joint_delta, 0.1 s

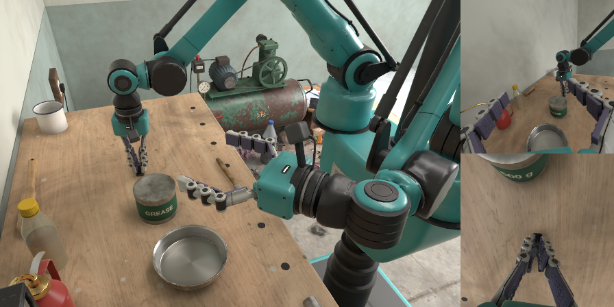R joints 7 45 134 0 90 99, 617 -246 29, 0 0 -100, 96 -27 0, 10. L joints 23 19 152 86 75 94, 532 120 291, 61 -79 -7, -79 -62 5, 116. Torso joints 197. Camera 649 543 619, -28 -76 -59, -94 35 1

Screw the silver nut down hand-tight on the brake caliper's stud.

R500504504499500710491
